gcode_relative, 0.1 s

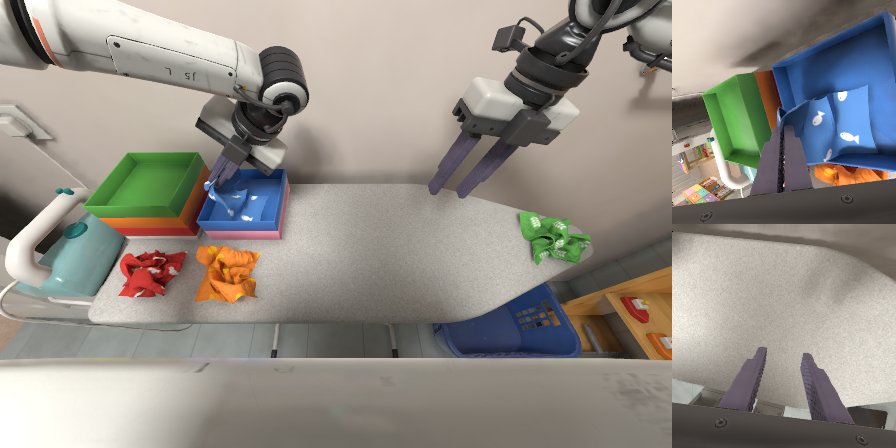R 430 -205 1050, 0 17 -99, 0 -99 -17, 45. L 485 243 1022, 10 67 -73, -12 -72 -68, 3. Base. Head 0 55. Camera 142 0 1345, 57 0 -82, 0 -100 0

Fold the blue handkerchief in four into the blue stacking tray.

T2 G91 G1 X0.7 Y-1.2 Z6.0 A2.4 B-0.1 C-0.1 S0.0
